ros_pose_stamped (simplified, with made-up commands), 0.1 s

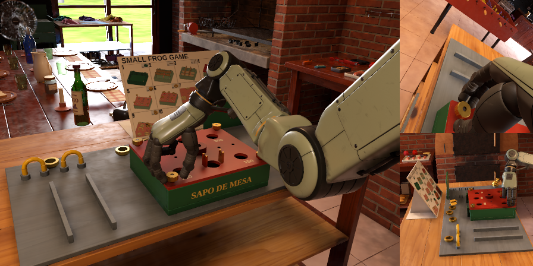R 660 153 112, 1 -1 -100, 4 100 -1, 30, tips 19 31 148, 31 80 150, 8 81 149, -13 48 80. Base. Camera -43 308 522, 88 -27 -39, -28 -96 3
pose: {position: {x: 0.6600, y: 0.1533, z: 0.1119}, orientation: {x: 0.019, y: 1.000, z: -0.005, w: 0.006}}
gripper: {position: 0.0299}
thumb: {thumb_x: 0.0187, thumb_y: 0.0315, thumb_z: 0.1482}
index: {index_x: 0.0308, index_y: 0.0802, index_z: 0.1498}
middle: {middle_x: 0.0084, middle_y: 0.0809, middle_z: 0.1494}
ring: {ring_x: -0.0134, ring_y: 0.0483, ring_z: 0.0798}
base: {forward: 0.0000, left: 0.0000, turn_left: 0.000}

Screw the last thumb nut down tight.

pose: {position: {x: 0.6585, y: 0.1544, z: 0.1128}, orientation: {x: -0.142, y: 0.990, z: 0.000, w: -0.002}}
gripper: {position: 0.0297}
thumb: {thumb_x: 0.0189, thumb_y: 0.0312, thumb_z: 0.1482}
index: {index_x: 0.0308, index_y: 0.0800, index_z: 0.1498}
middle: {middle_x: 0.0084, middle_y: 0.0809, middle_z: 0.1493}
ring: {ring_x: -0.0134, ring_y: 0.0490, ring_z: 0.0792}
base: {forward: -0.0001, left: 0.0000, turn_left: 0.000}
